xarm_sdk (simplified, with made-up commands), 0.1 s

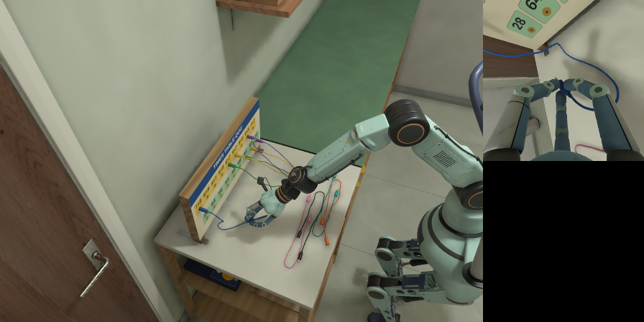R 606 312 92, 58 38 -72, -59 -40 -70, 10, tips 0 -15 147, 12 2 144, -12 2 144. Base. Camera 259 963 1198, 33 -59 -73, -90 -43 -6
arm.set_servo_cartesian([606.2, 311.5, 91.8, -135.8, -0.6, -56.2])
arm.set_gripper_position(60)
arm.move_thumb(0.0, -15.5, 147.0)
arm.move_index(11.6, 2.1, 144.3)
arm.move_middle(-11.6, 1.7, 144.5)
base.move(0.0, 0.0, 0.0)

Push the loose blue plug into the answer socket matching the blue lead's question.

arm.set_servo_cartesian([623.0, 297.3, 96.8, -135.0, -1.1, -65.1])
arm.set_gripper_position(0)
arm.move_thumb(0.0, -14.8, 146.8)
arm.move_index(-3.2, -0.4, 137.2)
arm.move_middle(2.6, 0.1, 137.6)
base.move(-0.1, 0.0, 0.0)
